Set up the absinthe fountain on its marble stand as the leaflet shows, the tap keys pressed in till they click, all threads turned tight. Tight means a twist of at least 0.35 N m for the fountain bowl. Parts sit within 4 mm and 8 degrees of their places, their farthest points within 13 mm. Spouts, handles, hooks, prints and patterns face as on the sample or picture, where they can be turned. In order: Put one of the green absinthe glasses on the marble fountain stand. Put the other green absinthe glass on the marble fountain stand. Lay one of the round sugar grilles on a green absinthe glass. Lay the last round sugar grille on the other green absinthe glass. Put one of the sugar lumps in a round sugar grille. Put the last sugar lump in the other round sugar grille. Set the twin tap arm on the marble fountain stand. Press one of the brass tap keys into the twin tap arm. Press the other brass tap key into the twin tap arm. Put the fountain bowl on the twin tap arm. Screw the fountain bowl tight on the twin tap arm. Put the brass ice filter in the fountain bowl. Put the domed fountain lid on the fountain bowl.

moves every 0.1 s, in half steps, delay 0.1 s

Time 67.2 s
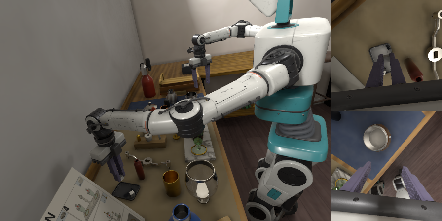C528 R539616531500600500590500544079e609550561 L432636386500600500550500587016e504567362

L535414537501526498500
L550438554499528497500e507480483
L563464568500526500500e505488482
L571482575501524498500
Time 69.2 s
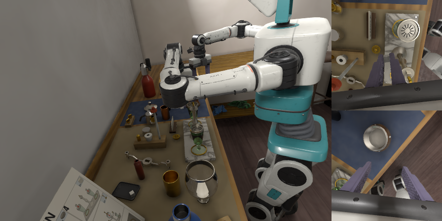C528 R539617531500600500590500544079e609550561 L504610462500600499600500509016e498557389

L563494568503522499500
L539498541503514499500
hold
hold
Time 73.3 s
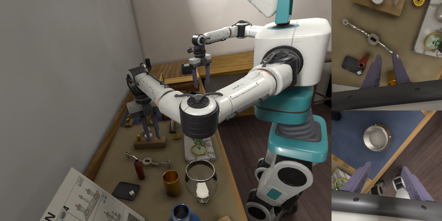C528 R539616531500600500590500544079e609550561 L467616407501600500595499532027e510559347

L438508417499486502500
L438508417499486502500
L440516418500486500500
L443528424500484500500
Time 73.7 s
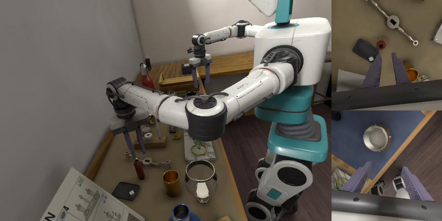C528 R539616531500600500590500544079e609550561 L454618389501600500591500541027e513558343

L455554440499484502500
L470576459499486502500
L484582480499488502500
L494574494499490502500
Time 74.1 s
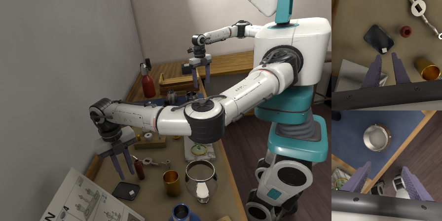C528 R539616531500600500590500544079e609550561 L444629375501600501586499552027e512561344

L500542500499494502500
L502512501
hold
hold
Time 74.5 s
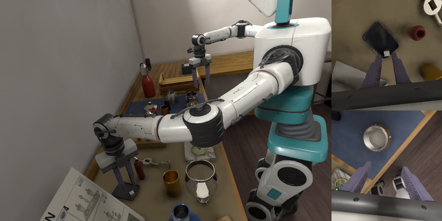C528 R539616531500600500590500544079e609550561 L443639374500600500583500556027e512564345

L499526502500490500500
L499550502500482500500
L501550503500488500500
L500534500
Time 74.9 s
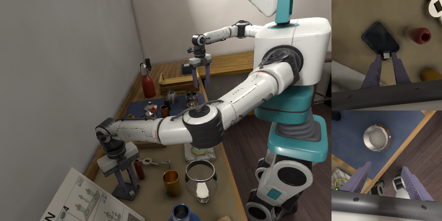C528 R539616531500600500590500544079e609550561 L443645374500600500579500561027e512566346

L500518500
hold
hold
L500500500500500500497
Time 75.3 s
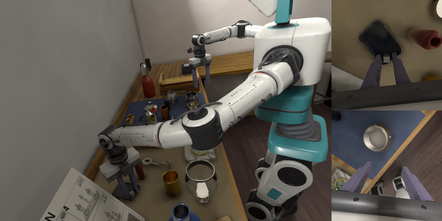C528 R539616531500600500590500544079e609550561 L443650374500600500578500563027e511567347

L501500498500500500496
hold
L500498500500500500497
hold
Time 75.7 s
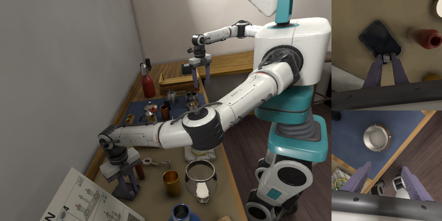C528 R539616531500600500590500544079e609550561 L443650374500600500578500563020e512567347

L500500500500500500497
hold
L500500500500500500497
hold
hold
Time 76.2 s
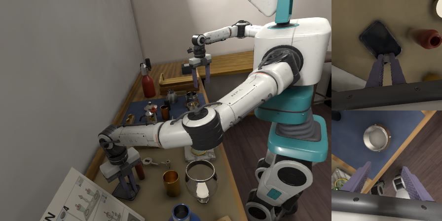C528 R539616531500600500590500544079e609550561 L443650374500600500578500563016e512567347

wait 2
L510470507500502500500
L523442517500506500500e512474477
L547436530500514500500e521468466
L569446544500520500500
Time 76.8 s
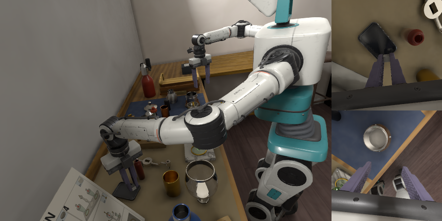C528 R539616531500600500590500544079e609550561 L447641377500600500580500560016e513564344

L579452552500522500500
L581454555501522498500
L582456554501522498500
L582456554499524497500
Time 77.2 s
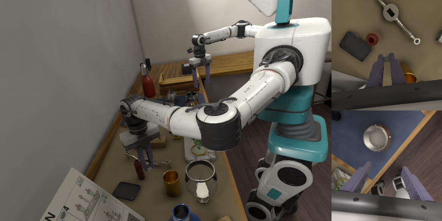C528 R539616531500600500590500544079e609550561 L464631388499600500589501545016e518560337

L583456556499524497500
L583456556501522498500
L584456555501522498500
L581454555501524498500
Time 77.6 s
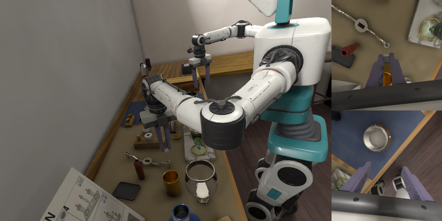C528 R539616531500600500590500544079e609550561 L483621400499600499596501529016e520558335

L581456555500524496500
L583456556500524496500e472492530
L582456558501524498500e468490537
L580462554501522498500e466494545
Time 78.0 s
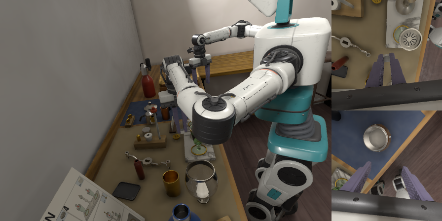C528 R539616531500600500590500544079e609550561 L501611412499600500599501511016e516557339

L567486545501522498500e471498541
L548506533501520498500
L527510517501512498500
hold
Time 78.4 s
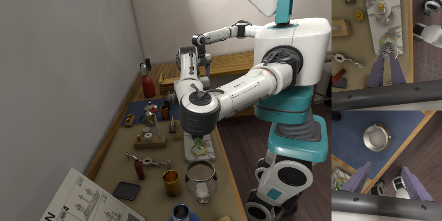C528 R539617531500600500590500544079e609550561 L514608421499600500600501496016e510556347

hold
hold
L499518502
L499536502
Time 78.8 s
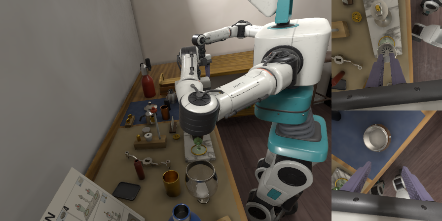C528 R539616531500600500590500544079e609550561 L514609421500600500600500495016e510557348

L500538500
L500530500
L500522500500502500500
L501518498
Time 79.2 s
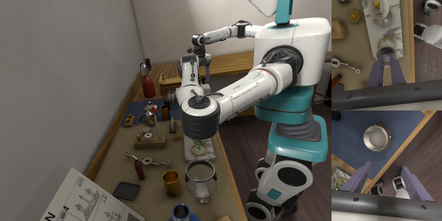C528 R539616531500600500590500544079e609550561 L514617421500600500600500495016e510559347

hold
hold
hold
L499500502500500500505
hold
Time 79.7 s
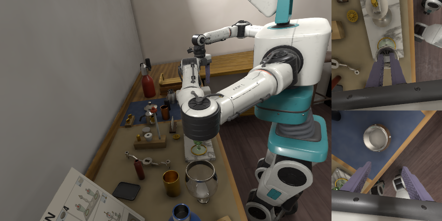C528 R539616531500600500590500544079e609550561 L514618421500600500600500494016e510560347

hold
hold
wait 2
L500488500
L498476499500498500500
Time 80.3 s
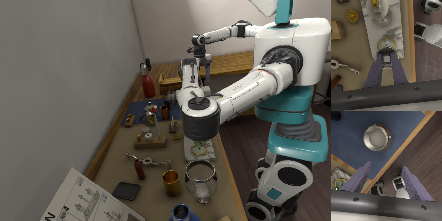C528 R539616531500600500590500544079e609550561 L514618421500600500600500494021e510560347

L480472498500492500500
L457478495500484500500
L430504492500476500500
L408530489500468500540
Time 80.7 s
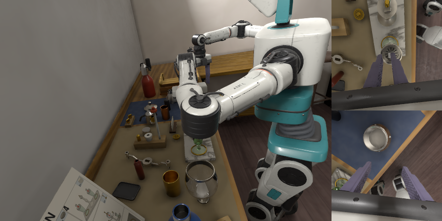C528 R539616531500600500590500544079e609550561 L510613421500600500600500501021e510558347

L400542487500464500540
L400544487500464500540
L400546487499464502540
L399546489499464502533e490508519
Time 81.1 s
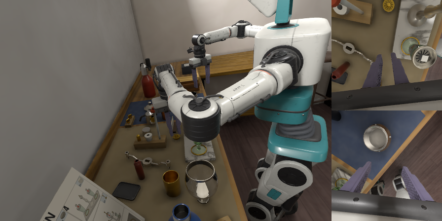C528 R539616531500600500590500544079e609550561 L489621418501600500596499526033e510561347

L399546489501464503500e488508523
L399546489501464503500e483510532
L405544490499466502500
L416536491498470504500
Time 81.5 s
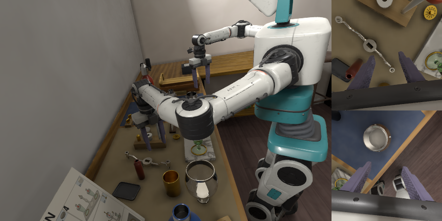C528 R539617531500600500590500544079e609550561 L467631416501600500586499552061e507563353

L451522494500482504500
L483508498
hold
hold
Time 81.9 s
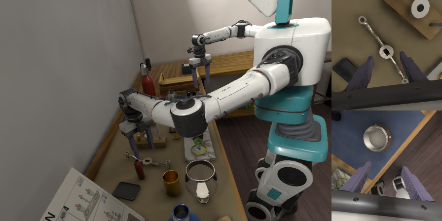C528 R539616531500600500590500544079e609550561 L455636414501600500577499563066e505565358

hold
hold
L502524501
L502548501
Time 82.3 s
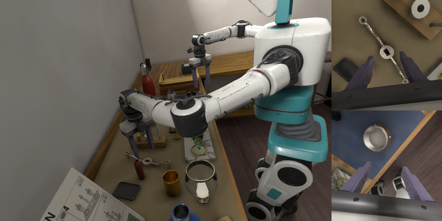C528 R539616531500600500590500544079e609550561 L455636414500600500577500563066e505565358

L500558500
L498558499500500500489
L500546500
L500532500
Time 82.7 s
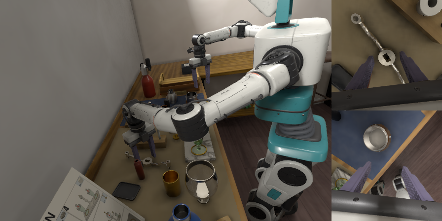C528 R539616531500600500590500544079e609550561 L455649414500600500577500563066e505569359

L500516500
hold
hold
L500500500500500500460
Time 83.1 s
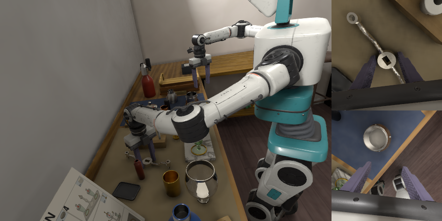C528 R539616531500600500590500544079e609550561 L455652414500600500577500563055e505571360

L500500500500500500460
L500500500500500500490
L500500500500500500490
L500500500500500500490
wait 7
L500460500500510500500
L500418500500520500500
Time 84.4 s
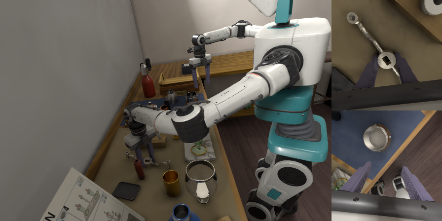C528 R539616531500600500590500544079e609550561 L455652414500600500577500563043e505571360

L500396500500522500500
L500392500500524500500e496460495
L500392500500524500500e496460498
L502392501499524497500e494464506
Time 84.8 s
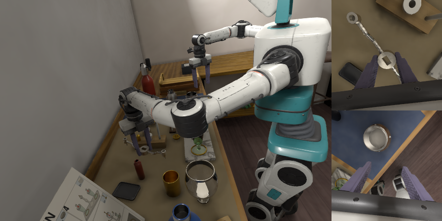C528 R539616531500600500590500544079e609550561 L455631414499600500587500549043e505564358

L500392500498524499500e492462511
L501394503500526500500
L513396509500528500500
L529404518500530500500
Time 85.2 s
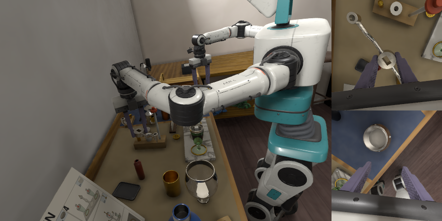C528 R539617531500600500590500544079e609550561 L455608414500600500595500532043e504556359

L551430532500534500500e498468508
L574458544500536500500e502470501
L587486549500532500500e501482503
L591502554501528498500e499486506
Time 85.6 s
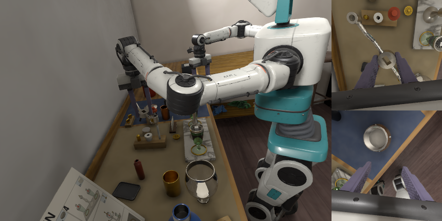C528 R539617531500600500590500544079e609550561 L466592421499600500600501506043e504549361

L592508557501528498500e496488512
L595512556501528498500e492494523
L595514556499528497500e490500527
L592510557501528498500
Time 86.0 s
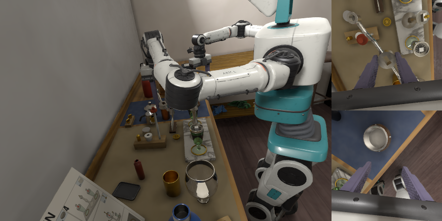C528 R539616531500600500590500544079e609550561 L487593433499600500599501484043e503547363

L592510557501528498500
L591510554501526498500
L588508552501526498500
L577508546501524498500
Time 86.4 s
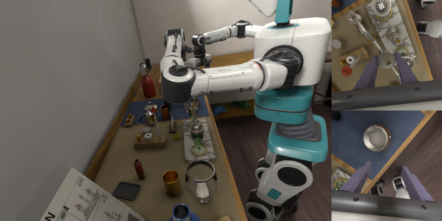C528 R539616531500600500590500544079e609550561 L507595445499600500593501463043e500546373

L547504527501514498500
L516500509
hold
hold
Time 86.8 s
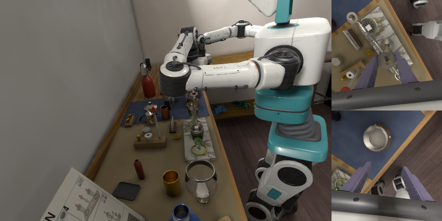C528 R539616531500600500590500544079e609550561 L518596452499600500588501453043e499546381

hold
L496502498
L494506494
L495508493
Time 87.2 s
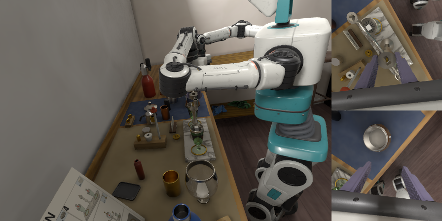C528 R539616531500600500590500544079e609550561 L518596452500600500588500453043e499546381

L496506491
L495506493e502494488
L495506493e502496492
L495504493
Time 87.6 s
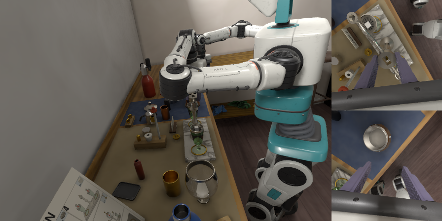C528 R539616531500600500590500544079e609550561 L517598450500600500588500453043e499547378

L497506494
L497508496
L499510497498498499500
L500510500
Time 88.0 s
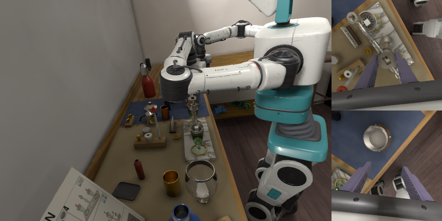C528 R539616531500600500590500544079e609550561 L516600448500600500588500453043e499548377

L500510500500500500500
L500510500
L500510500
L500510500
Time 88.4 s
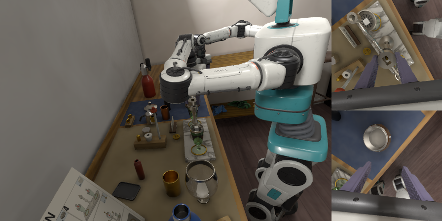C528 R539616531500600500590500544079e609550561 L516602448500600500589500454043e499549377

L500510500
L500510500
L500510500
L500510500
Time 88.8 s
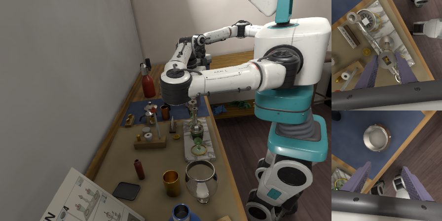C528 R539616531500600500590500544079e609550561 L516605448500600500589500454043e499550376

L500510500
L500510500
L501510498
L501508498
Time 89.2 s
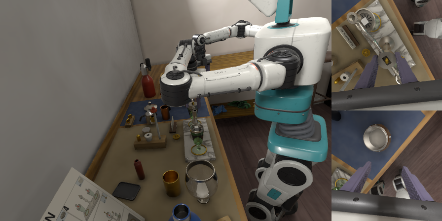C528 R539616531500600500590500544079e609550561 L516607448500600500589500454043e499551376

L500504500
hold
hold
L500502500500500500517
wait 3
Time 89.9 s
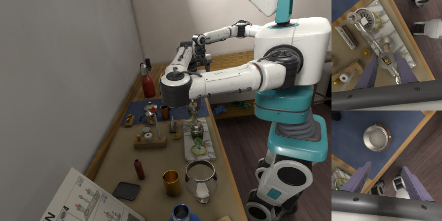C528 R539616531500600500590500544079e609550561 L516608448500600500589500454043e499552376

hold
hold
hold
hold
R518500487 L500464500
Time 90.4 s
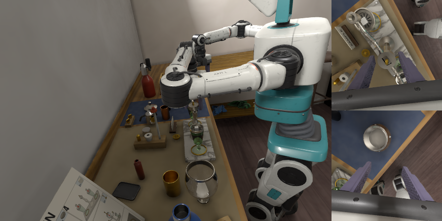C528 R539616531500600500590500544079e609550561 L516609448500600500589500454060e499552376

R538500475 L496432495
R554500468 L474430477500496500500
R559500462 L449444456500490500500
R552500462 L438470446500488500500
